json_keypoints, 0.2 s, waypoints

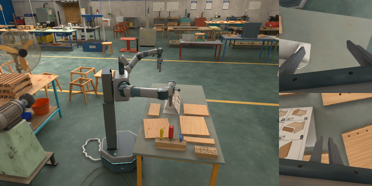R 580 -191 148, 0 0 -100, -50 -87 0, 16. L 561 418 358, 0 0 -100, 0 100 0, 128. Base. Camera 58 -2039 1220, 8 90 -44, 99 -10 -1
{"right": {"points": [580.3, -191.1, 268.4, 589.5, -175.5, 148.4, 571.5, -206.6, 148.3]}, "left": {"points": [561.1, 418.0, 477.9, 560.8, 491.9, 357.8, 560.9, 343.9, 357.9]}, "base": [0.0, 0.0, 0.000]}

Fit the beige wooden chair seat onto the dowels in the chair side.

{"right": {"points": [580.4, -190.9, 268.2, 589.5, -175.7, 148.2, 571.7, -206.9, 148.3]}, "left": {"points": [561.1, 417.5, 477.9, 560.9, 491.6, 357.9, 561.0, 343.6, 357.9]}, "base": [5.5, 11.3, -0.008]}
